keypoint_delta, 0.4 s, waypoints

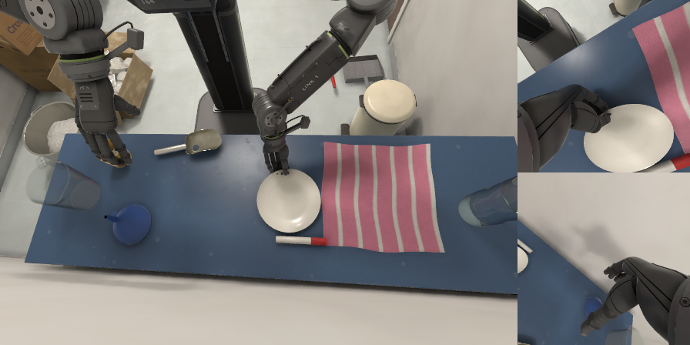R -274 413 223, 0 100 0, -6 0 -100, 81, tips 13 -10 103, 18 89 104, 3 90 105, -11 90 102, -24 88 86. L 8 706 243, 18 54 -82, 10 -84 -53, 0, tips 14 -42 102, 20 -52 105, 3 -53 104, -10 -54 101, -23 -49 91. Camera 750, -9 94 33, 100 9 0

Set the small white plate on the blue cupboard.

R499500500501500501501500501 L517492514524413479527419465t505473481i497521491m500507498r499501499l500500500
